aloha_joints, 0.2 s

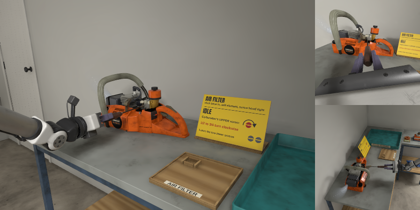R joints 78 94 -128 119 -83 -35 -37, 761 -50 135, 85 53 -5, 51 -80 32, 24. Torso joints 677. Base. Camera 554 -807 364, 47 85 -24, 87 -49 -4
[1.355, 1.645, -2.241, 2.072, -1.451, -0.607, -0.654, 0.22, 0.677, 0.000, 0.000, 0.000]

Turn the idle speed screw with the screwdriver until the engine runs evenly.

[1.360, 1.648, -2.243, 2.075, -1.460, -0.609, -0.648, 0.10, 0.677, 0.000, 0.000, 0.000]
